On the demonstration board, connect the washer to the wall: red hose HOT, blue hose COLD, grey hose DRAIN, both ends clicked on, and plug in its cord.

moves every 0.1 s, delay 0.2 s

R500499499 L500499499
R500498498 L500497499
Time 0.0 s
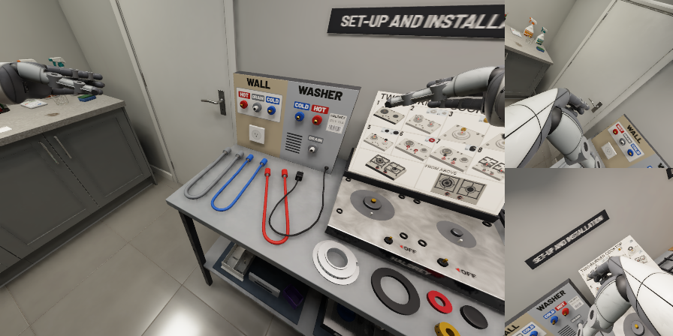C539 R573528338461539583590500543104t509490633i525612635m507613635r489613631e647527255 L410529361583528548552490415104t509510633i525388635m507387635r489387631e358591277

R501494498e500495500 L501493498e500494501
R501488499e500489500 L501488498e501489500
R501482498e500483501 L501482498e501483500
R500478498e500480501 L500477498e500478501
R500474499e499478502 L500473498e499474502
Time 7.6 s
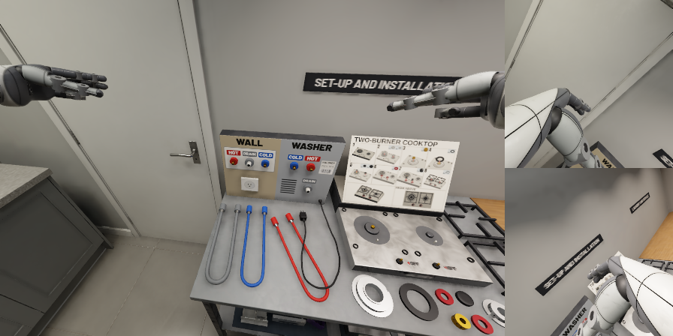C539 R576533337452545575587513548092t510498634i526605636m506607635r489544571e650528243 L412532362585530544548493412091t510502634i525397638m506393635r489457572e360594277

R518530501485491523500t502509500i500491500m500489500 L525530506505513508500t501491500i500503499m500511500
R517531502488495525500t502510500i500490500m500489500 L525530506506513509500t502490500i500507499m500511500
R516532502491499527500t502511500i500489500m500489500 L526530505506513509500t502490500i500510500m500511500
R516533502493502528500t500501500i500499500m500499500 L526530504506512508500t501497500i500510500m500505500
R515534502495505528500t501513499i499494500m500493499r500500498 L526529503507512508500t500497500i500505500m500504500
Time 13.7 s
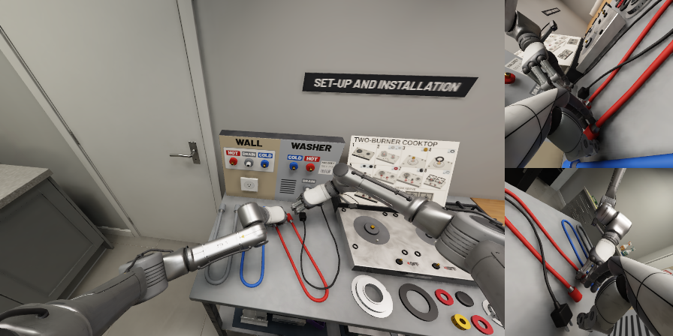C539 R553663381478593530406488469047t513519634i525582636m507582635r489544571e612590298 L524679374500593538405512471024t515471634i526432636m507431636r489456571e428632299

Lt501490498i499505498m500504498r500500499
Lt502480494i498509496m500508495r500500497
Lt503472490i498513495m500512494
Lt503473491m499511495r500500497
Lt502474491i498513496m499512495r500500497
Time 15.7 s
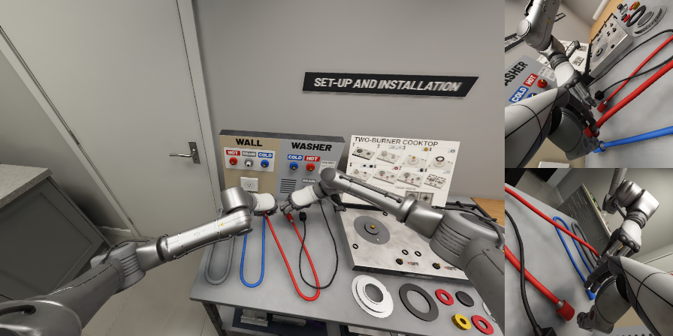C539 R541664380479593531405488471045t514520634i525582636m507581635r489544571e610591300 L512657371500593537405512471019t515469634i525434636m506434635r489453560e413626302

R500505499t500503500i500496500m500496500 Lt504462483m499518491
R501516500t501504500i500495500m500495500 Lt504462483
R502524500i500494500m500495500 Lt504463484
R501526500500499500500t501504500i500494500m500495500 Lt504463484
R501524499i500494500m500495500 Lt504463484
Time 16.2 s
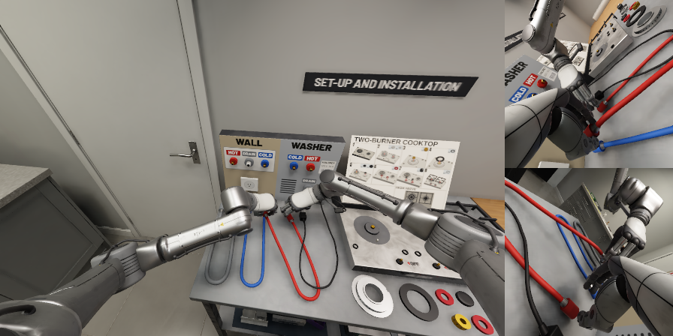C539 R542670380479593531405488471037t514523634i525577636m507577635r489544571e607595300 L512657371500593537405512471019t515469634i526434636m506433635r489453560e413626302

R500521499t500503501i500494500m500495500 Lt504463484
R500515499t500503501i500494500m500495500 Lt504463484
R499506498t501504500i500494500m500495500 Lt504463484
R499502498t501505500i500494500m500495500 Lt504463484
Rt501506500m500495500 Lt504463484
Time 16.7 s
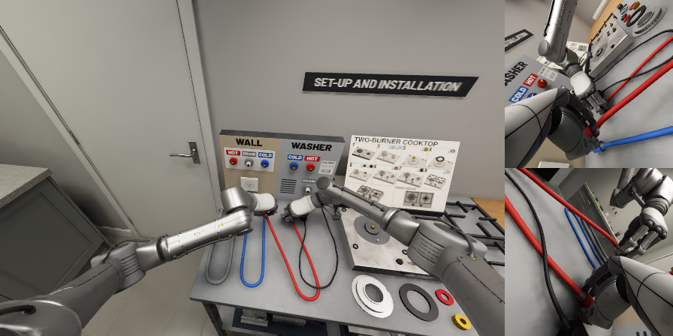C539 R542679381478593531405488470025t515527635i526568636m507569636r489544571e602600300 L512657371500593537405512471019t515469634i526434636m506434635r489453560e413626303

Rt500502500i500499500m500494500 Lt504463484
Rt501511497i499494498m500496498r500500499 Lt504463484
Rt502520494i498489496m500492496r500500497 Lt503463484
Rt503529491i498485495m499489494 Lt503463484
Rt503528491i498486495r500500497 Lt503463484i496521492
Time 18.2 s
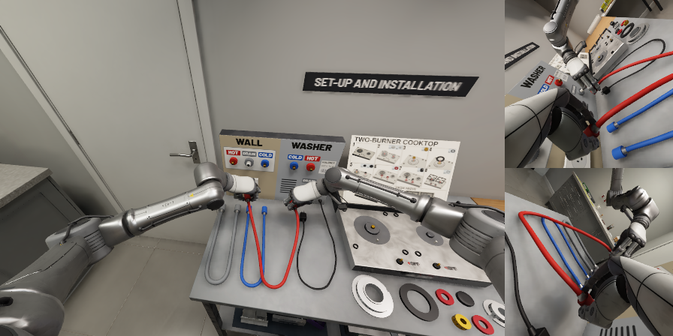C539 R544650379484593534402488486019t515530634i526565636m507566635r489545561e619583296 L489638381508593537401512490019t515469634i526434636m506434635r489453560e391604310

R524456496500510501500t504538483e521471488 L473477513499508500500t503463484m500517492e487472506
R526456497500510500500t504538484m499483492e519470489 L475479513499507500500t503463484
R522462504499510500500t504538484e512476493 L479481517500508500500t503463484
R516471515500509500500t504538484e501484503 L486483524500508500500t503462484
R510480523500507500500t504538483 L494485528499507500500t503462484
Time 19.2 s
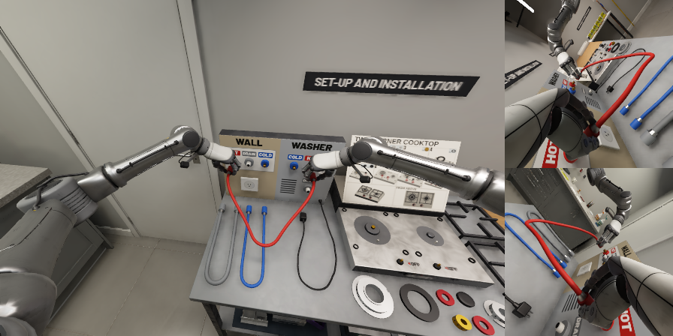C539 R558624388493593537402488513019t515530634i526565636m506566635r489547560e628564292 L475624399516593533402513512019t515469634i526434636m508434635r489453560e389584318

Rt502528490 Lt503462483
Rt502528490 Lt503463483
Rt502528491 Lt503463484
Rt502528491 Lt503463484
R500499498t502528490 L501498499t503463484
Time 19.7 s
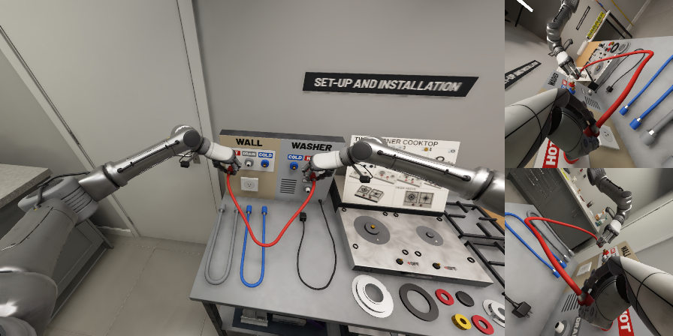C539 R559624388493593537402488513019t515530634i527565636m506566635r489547560e628564293 L475624399516593533402512512019t515469634i526434636m508434635r489453560e389584319

Rt502528490 Lt503462484
Rt502528490 L500499498t503462484
Rt502530489i496484494m500488495 Lt503463484
Rt502530489 Lt503463484
Rt502528490i497485494m500489495 Lt503463484
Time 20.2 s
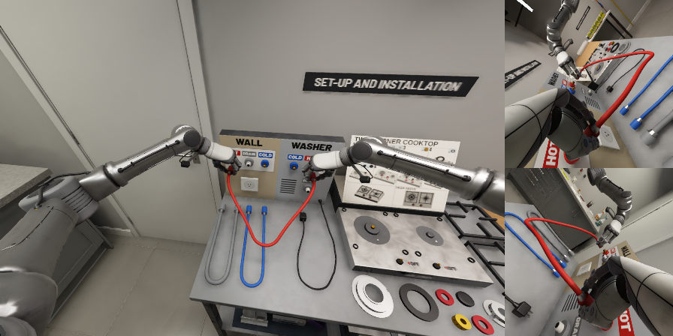C539 R559624388493593537402488513019t515530634i526565635m506566635r489547560e628564293 L476624399516593533402512512019t515469634i526434636m508434635r489453560e389584319

Rt502528490 Lt503462484
Rt502528490 Lt503462484
Rt502528490 Lt503463484
R500499500t502528490 L501498500t503463484
R500498506t502528490 L501497506500501500500t503463484
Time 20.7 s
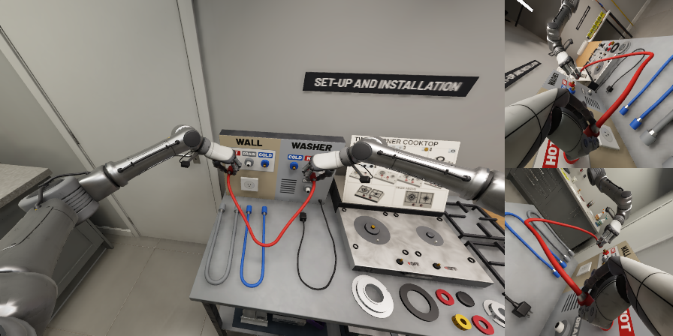C539 R559624388493593537402488513019t515530634i526565635m507566635r489547560e628564293 L476624399516593533402512512019t515469634i526434636m508434635r489453560e389584319

R500496511501499500500t502528490 L502497511t503462484
R500497511t502528490 L502497512499501500500t503462484
R500498508t502528490 L501498509t503462484
R500498507t502528490 L501498507t503463484
R501498505t502528490 L501498505t503463484
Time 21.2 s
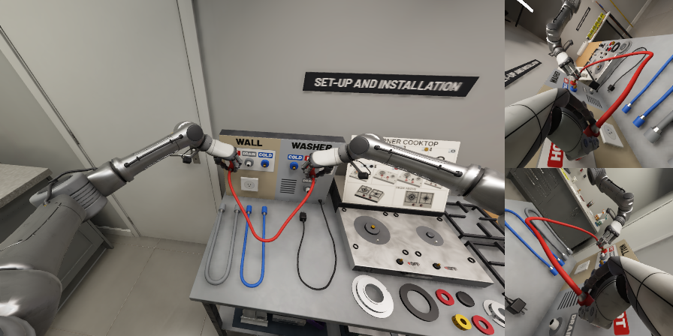C539 R559624394493592538401488512019t515530634i526565635m507566635r489547560e625566295 L476623404516593532402513514019t515469634i526434636m508434635r489453560e394583322

R501498502t502528490 L501498502501500500500t503462483
Rt502528490 Lt503462483
Rt502528490 Lt503462484
Rt502531488i496483493m499487494 Lt503462484
Rt503536485i496480492m499485493 Lt504462484
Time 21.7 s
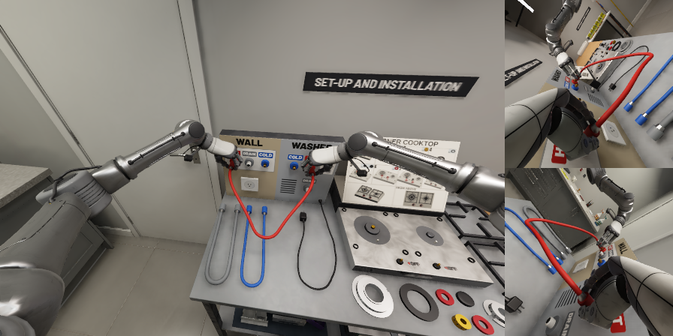C539 R559623395493592538401488512019t515530634i526565635m507566635r489547560e624566297 L477623406516593532402512514019t515469634i526434636m508434635r489453560e396583323

R500499500t504539483i496478491m499483492 L501499500t504461483i496521491
R501499503t504540482 L501499503t504460482i496522491m498518492
R501499506t504540482m499482492 L502499506t504460482
R501499509t504540482 L502499509t504460482
R502499511t504540482 L503499511t504460481m499518491
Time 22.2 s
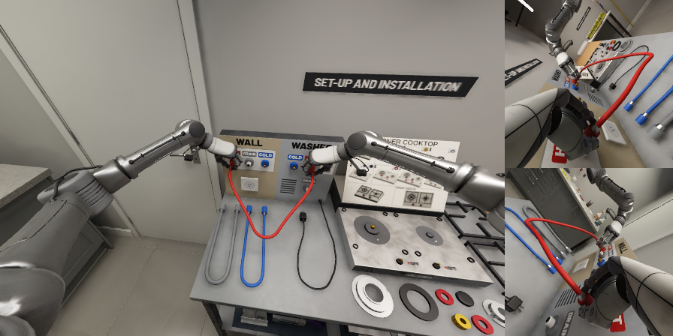C539 R559623397493592538401488512019t515531634i527565636m506566635r489547560e623567299 L477623408516593532402512514019t515469634i528435636m507434635r489453560e397583325

R502499511t504540482i495477490 L503499512t504460482i494522490
R502500513t504539482 L503499513t505460481i494520491m499519490
Rt505540482i494479491m500481491 Lt505460482
R501500509t505540482 L502499508t505460481
R501499504t505540482 L501499504t505460482
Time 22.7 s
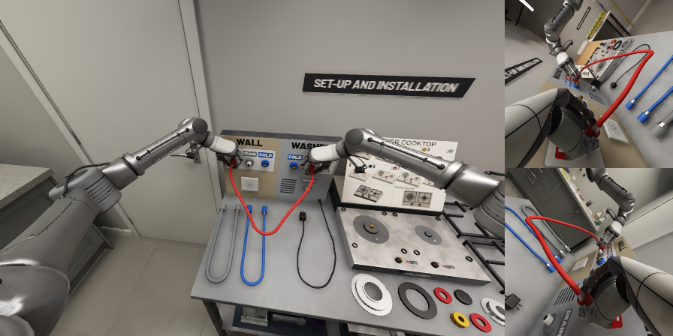C538 R560624401493593537401488512018t515531634i528565636m507566635r489547560e620568303 L477624411516594532402512514019t515469634i527434635m507434635r489453560e401583329

R500499501t505540482i496478491e502497498 L501499501t505460482
R500499498t505540482e503496498 L501499499t505460482
R500499497t505540482m497482491e503497497 L501498497t505460482
R500499497t505540482 Lt505460482
Rt505540482 Lt505460482
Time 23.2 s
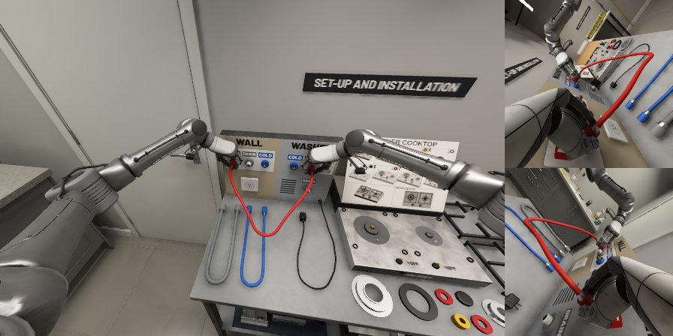C539 R559624398493592538402488512019t515531634i524566636m509566635r489547560e622566299 L477624409516593532402512513019t515469634i526434635m507434635r489453560e398583325

R500499499t505540482 L501498499t505460482
R500499500t505540482 L501498500t505460482
Rt505540482 Lt505460482
Rt505540482 L501498500t505460482
Rt505540482 Lt505460482
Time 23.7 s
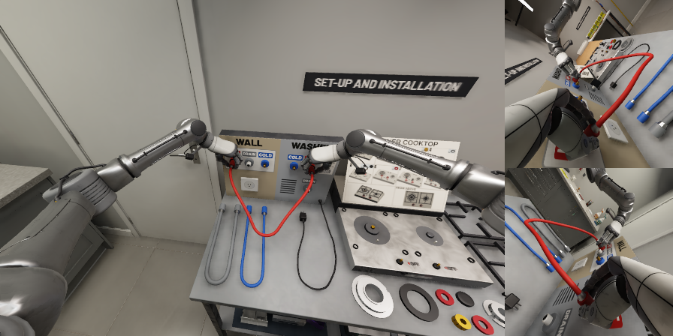C539 R559624398493592538401488512019t515531634i524566636m509566635r489547560e622566299 L477624409516593532402512514019t515469634i526434635m507434635r489453560e398583325

Rt505540482 Lt505460482
Rt505540482 Lt505460482
Rt503533487i498482493m497485493 Lt503467487i497517494m499516493
R500499498t501513497i500493498m499494498 Lt501487497i499507498m500506498
Rt500499500i500501500m501500500 L501499498t500501500i500499500m500499500
R500499498m501501500
Ri499501500m501501500 L500499498i500499500
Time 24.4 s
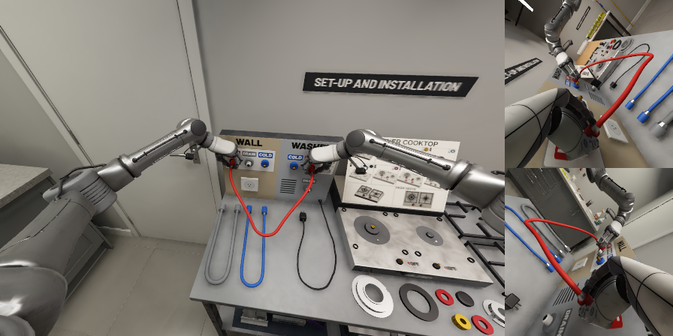C539 R559623398493592538401488512021t515529634i525567636m508566635r489547560e622566299 L477624409516593533402512514021t515470634i526433636m507433635r489453560e398583325

Rt500500499i499501500 Lt500500499i500499500m500499500
Rt500498500i499502500m501502500 L500497498t500501500i500497500m500497500
R500495495t499495499i500507499m500507499r500499503 L498489494t499504500i500493500m500493500r500501503
R501490492t499493500i501509499m499512499r500499505 L496479488t499507500i499491500m500491500r500503506
R501485490t499492500i501511500m499512500r500499506 L491474481t499508500i499490500m500490500r500503507e484487495
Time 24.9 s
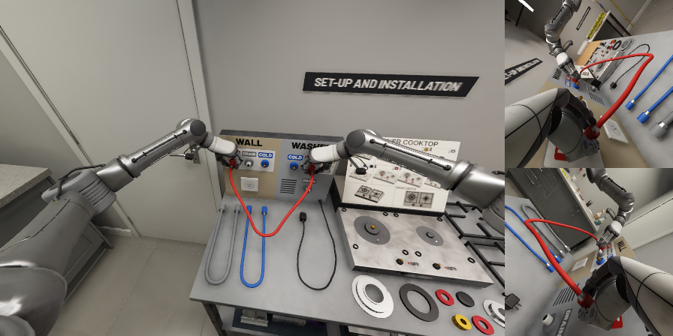C539 R559623397493592538401488512028t515526634i524570636m509570635r489547561e622566298 L477622407516593532402512514028t515473634i526429636m507429635r489454560e397582324

R500482489t499493500i501510500m498510500r500499506 L485476476t499505500r500502507
R498482488t499496500r500499505 L475488472t500501500r500500505
R495483488m499502501r500498504 L466503468499499500500r500500504
R489486490m500500501 L464519470
R483489492500499500500 L468532474500499499500
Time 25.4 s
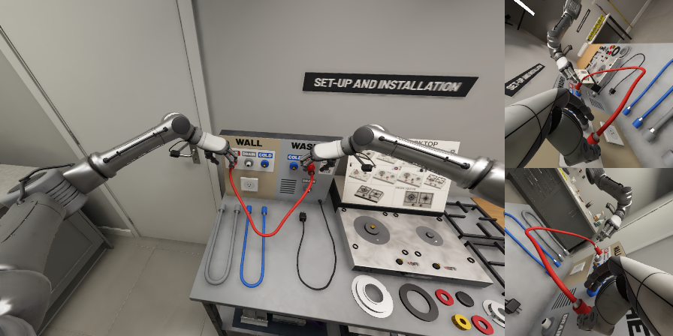C539 R558614392493592538401488512050t513517634i525584635m507584635r489544570e627561295 L464615394515593533401512512044t514479634i525419636m507419635r489457571e381578315

R477494494r500500501 L480544485
R472498495e490497510 L492551494500499500500
R471500496500499500500e487497513 L499555500
R471499496 L501555501
R470499494500499501500 L503554501500499500500
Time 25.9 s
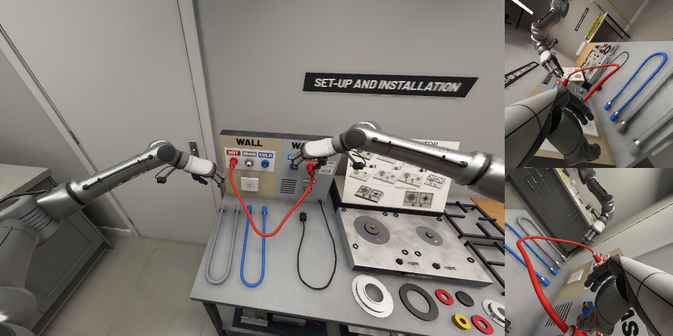C539 R546612390493592538401488511050t513517634i525584635m507584636r489544571e624558298 L457638389516593533401513511044t514479634i525419636m507419635r489457571e376589306

R470498494500499501500 L506552501e518525502
R471498494500499500500 L518545501501498501500
R471499495500499500500 L533535501
R471499495 L546522501501499500500
R473499495500499501500e484501512 L553511501501499500500
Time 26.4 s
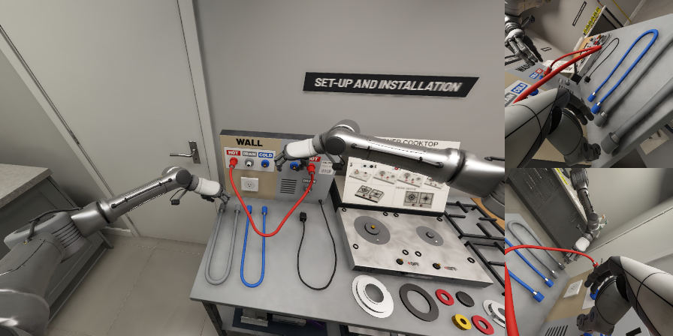C539 R530612388492593537401488509050t513517634i525584635m507584636r489544571e618558304 L465664390515593533401513509044t514479634i525419636m507419635r489457571e386602307

R476499495e485499511 L555504500
R481499496500499500500 L553502500501499500500
R485499496 L544501500502499500500
R489499497 L532500499
R493499497 L518499499
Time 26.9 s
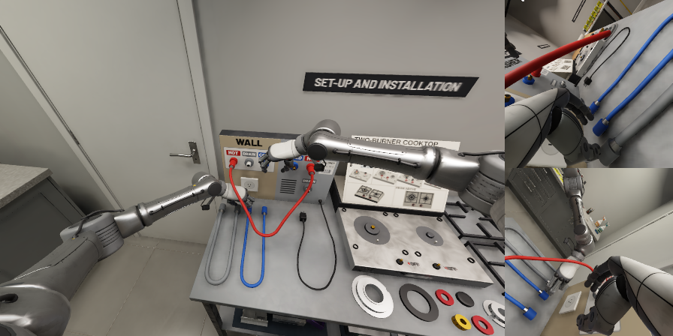C539 R518612386491593537401488508050t513517634i525584635m507584636r489544571e611558308 L491669391515593534401513508044t514479634i525419636m507419635r489457571e402609313

hold
hold
hold
hold
hold
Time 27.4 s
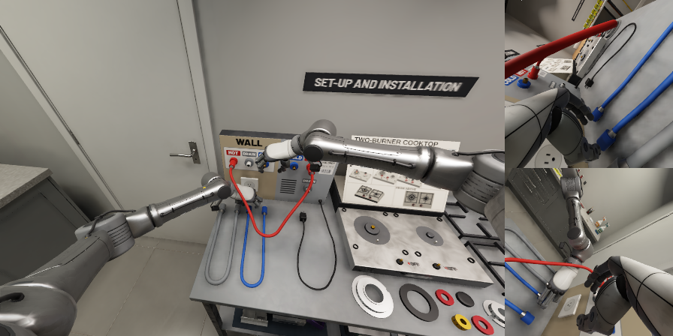C539 R516612386491593537401488508050t513517634i525584635m507584636r489544571e610558309 L495669391515592535401513508044t514479634i525419636m507419635r489457571e406610314

R501498498 L500498498
hold
hold
hold
hold
L500505499500498501500
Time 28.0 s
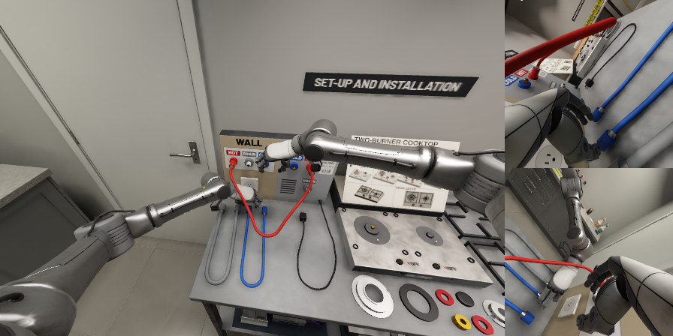C539 R516612386491593537401488508050t513517634i525584635m507584636r489544571e610558309 L495668391515592535401513508044t514479634i525419636m507419635r489457571e405610314

L500512499499498501500
L501513499
L501511499500499500500
L500511498
L500512498
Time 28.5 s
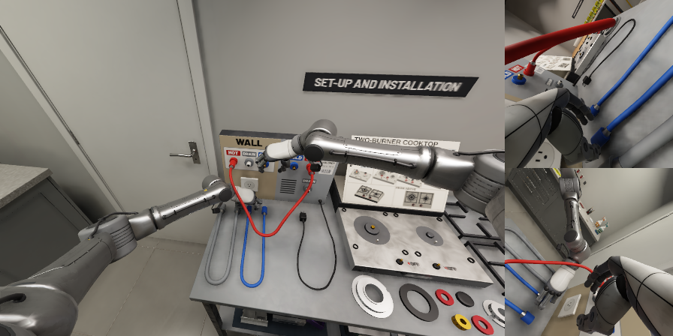C539 R516612386491593537401488508050t513517634i525584635m507584636r489544571e610558308 L495674391513593535401512506044t514479634i525419636m507419635r489457571e407612313

L500511499
L500510498
L500506498
hold
hold
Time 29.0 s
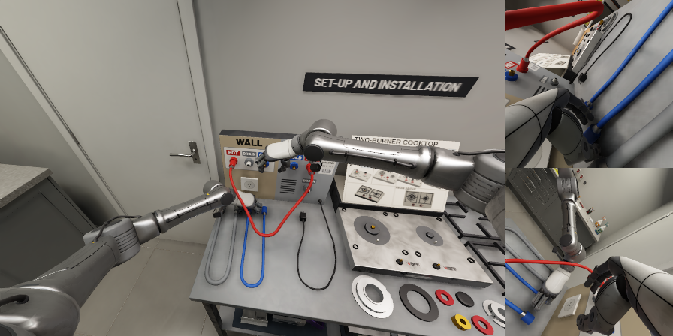C539 R516612386491593537401488508050t513517634i525584635m507584636r489544571e610558309 L495679391513593535401512505044t514479634i525419636m507419635r489457571e409614312

hold
Lt500501501
Lt500498501i500505500m500504500
Lt501496500i500506499m500505500
Lt501495500i500506500m500505500
Lt501495500i500506500m500505500
Lt501495500m500505500
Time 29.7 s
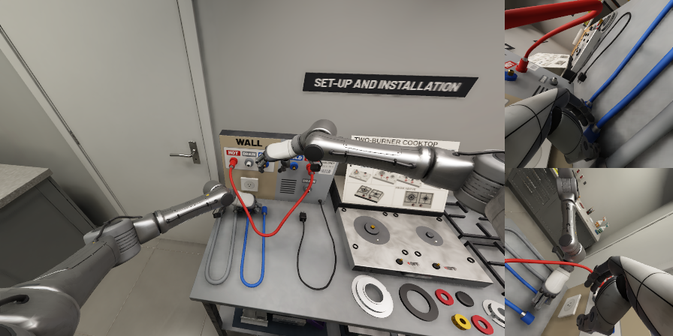C539 R516612386491593537401488508050t513517634i525584635m507584636r489544571e610558309 L495679392513593535401512505036t514477634i525425635m507424635r489457571e409614313

Lt501495500i500506500m500505500
Lt501494500i500506500m500505500
Lt501494500i500506500m500505500
Lt501493500i500506500m500505500
Lt501493500m500505500
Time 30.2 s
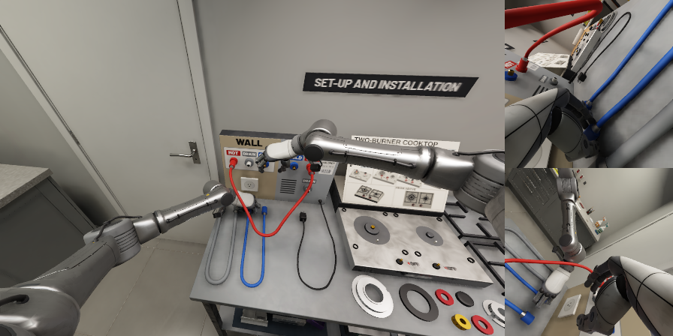C539 R516612386491593537401488508050t513517634i525584635m507584636r489544571e610558309 L495679392513593535401512505025t515473635i526433636m507431635r489457571e409614313

Lt500498499i500501499m500505500
Lt501490498i499505499m500503499
Lt502480495i498509497m499506497r500500497
Lt503471491i498513496m499510495
Lt503470490i498514494m499511494r500500497
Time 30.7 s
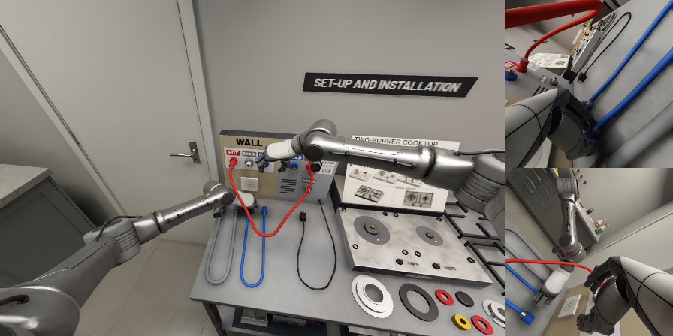C539 R516612386491593537401488508050t513517634i525584635m507584636r489544571e610558309 L495679392513593535401512505021t515472635i526435636m507434636r489457571e409614313

Lt503470490i498515494m499512494r500500497
Lt503471490r500500497
Lt503471490i497515495r500500497
Lt503471490r500499497
Lt503471491r500499497
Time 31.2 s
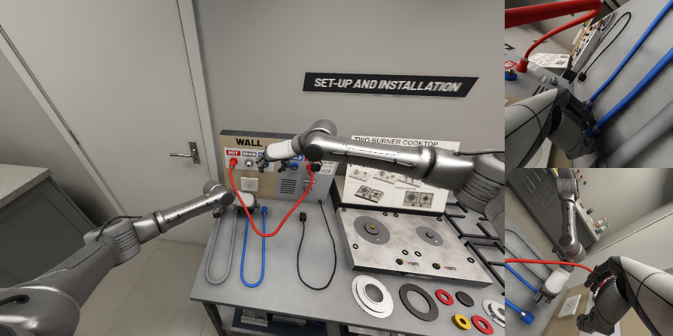C539 R516612386491593537401488508050t513517634i525584635m507584636r489544571e610558309 L495679392513593535401512505019t515471635i526436636m506435635r489457566e409614312

Lt503471490r500499497
Lt503471490r500499497
Lt503471490
Lt503471490m500512495r500499499
Lt503471490r500498499
Lt503471490
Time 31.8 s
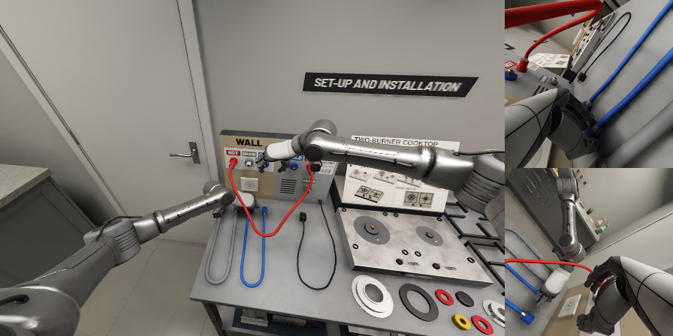C539 R516612386491593537401488508050t513517634i525584635m507584636r489544571e610558309 L495679392513593535401512505019t515471635i526436636m506435635r489455561e409614312

Lt502471490
R500506499 L501495498t504462485i496520492m499517492
R499517499 L500484498t504459483i496521491m498518491
R497530500 L492477500t504462485i496520492m498517492
R495541500 L479478500t503470489i496516494m499513494
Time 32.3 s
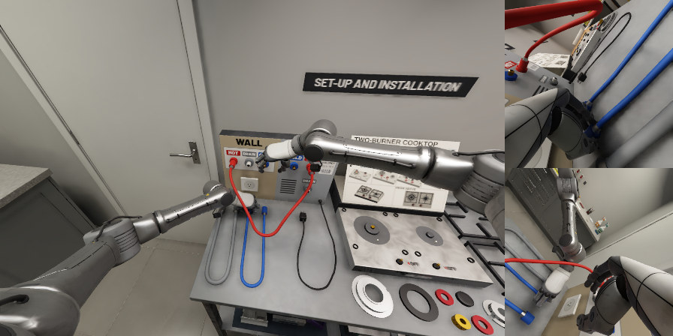C539 R516614386491593537401488508050t513517634i525584635m507584636r489544571e610560309 L495678391513593535401512505019t515470635i526436636m508435635r489453560e408613312

R494549500 L471484500t503468488i496517493m500514493
R494552501e485530503 L472490501t503467488
R495550501 L481495500t504464486i496519492m499516493
R497547502 L492498500t503465487m499515493
R499544503 Lt503469489i496516493m499513494
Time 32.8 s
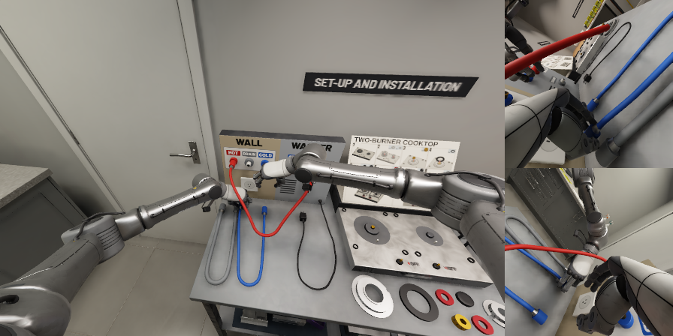C539 R514641387491593536401488508050t513517634i525584635m507584636r489544571e604575310 L483670392513593535401512505019t515470635i527436636m507435635r489453560e398609311

R501542503 Lt503469489
R501537503 Lt503469489
R500529502 Lt503470489i497517494
R500519500 Lt502470489
R501507499 Lt502470489
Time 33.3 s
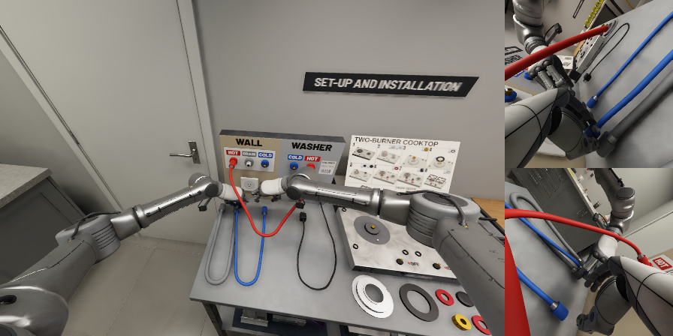C539 R513661390491593536401488507050t513517634i525584635m507584636r489544571e597588309 L483670392513593535401512505019t515470635i525435636m507435635r489453560e398608311

Lt502470489
Lt502470489
Lt502470489
R501505498t500503500i500497500m500496499 Lt502470489
R501516498500499500500t501505500i500496500m500494499 Lt502470489
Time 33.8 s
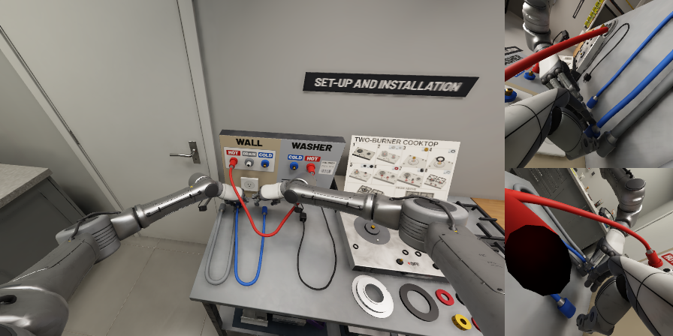C539 R513664390491593537401488507050t513517634i525584635m507584636r489544571e596589309 L483670392513593535401512505019t515470635i525435636m507435635r489453560e398608311

R501523498i500495500m500495500e487512501 Lt502470489
R501524498t501504500i500496500m500496500 Lt502470489
R501522499t500503500i500496500m500496500 Lt502470489
R501521498t500503500i500496500m500495500 Lt502470489
R500515497t500503500i500496500m500496500 Lt502470489
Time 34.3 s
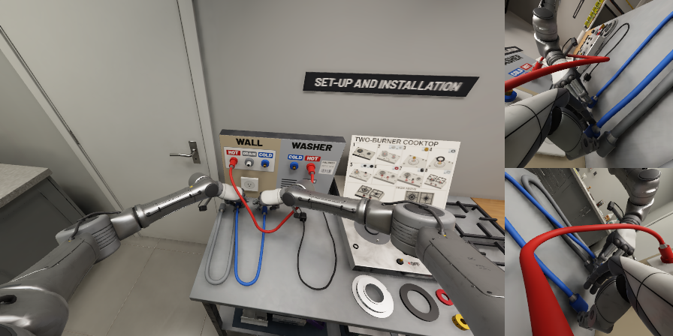C539 R514675390491593536401488507038t514523634i525578635m507576635r489544571e592595308 L483669392513593535401512505019t515470635i525435636m507435635r489453560e398608311

R501506498t500503500i500496500m500496500 Lt502470489
Rt500503500i500496500m500495500 Lt501470489
Ri500496500 Lt501470489
Rt500503500i500496500m500495500 Lt501470489
R500501498500500500500t500503501i500496500m500495500 L500499499t501470489
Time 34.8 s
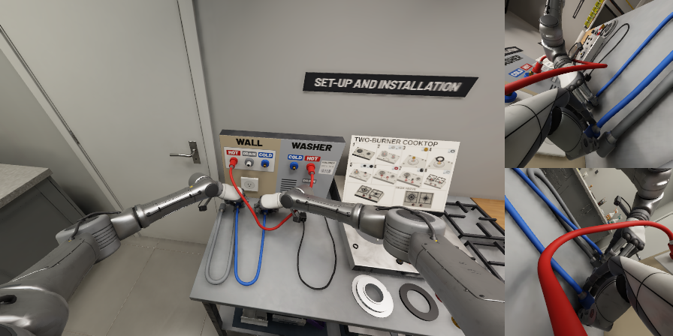C539 R514679390491593537401488507027t515526634i525571635m507569635r489544571e590597308 L483669392513593535401512505019t515470635i525435636m507435635r489453560e398608311

Ri500496500m500495500 Lt501470489
Rt501504500i500496500m499500500 Lt501470489
Rt500500499i500495500m500501500 Lt501470489
Rt501506499i500499500m500497499 Lt501470489
Rt502516496i499494498m500492497r500500498 Lt501470489
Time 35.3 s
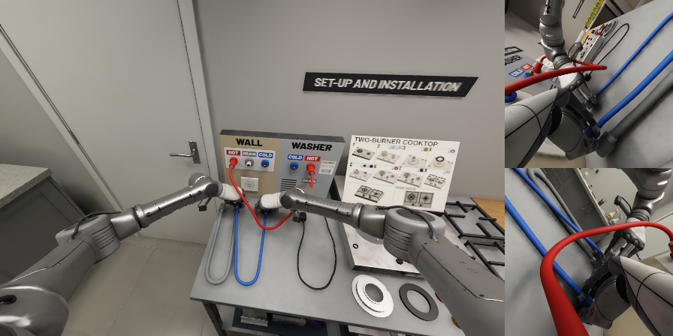C539 R514679390492593537401488507024t515527634i525567636m506567636r489544571e590597308 L483669392513593535401512505019t515470635i525435636m507435635r489453560e398608311

R500497498t503529492i498489496m499487495r500500497 L494498499t501470489
R500489498t505540484i497482492m499482491r500500497 L482496498t501470489
R500478498t504536486i497483493r500500497 L469493497t501470489
R500468497t502527491i498487495m499486494r500500497e510480506 L459490496t500470489
R500462497t502527491r500500497 L456483496t501468489i497518493m499514494
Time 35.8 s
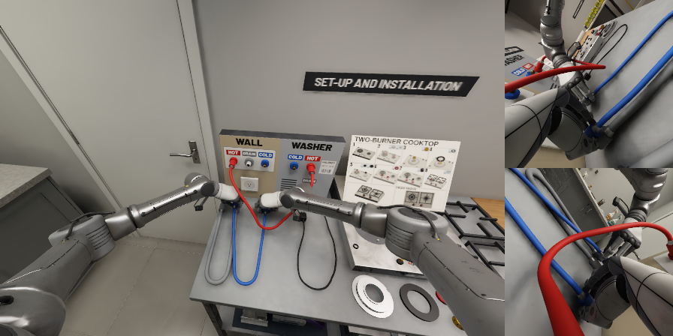C539 R514675390491593536401488507019t515530634i525566635m508565635r489544568e592595308 L475668392513593535401512505019t515470635i525435636m507435635r489453560e393607308

R500460498t503529490i498486495m498485493r500500497 L460473495500501500500t501465486i497520491m499516492
R500461498t502528490i498487495m499486493r500501497 L471462495t502461484i497522491m499517491e476475496
R500461498t502527491r500501497 L485452494499501500500t502460483i497523490m499518491e481472501
R501461498t502527491r500501497 L495446493t502459483i496522491e486472504
R501460498t502527491m500487494 L500445493499501501500t502459482i494521491
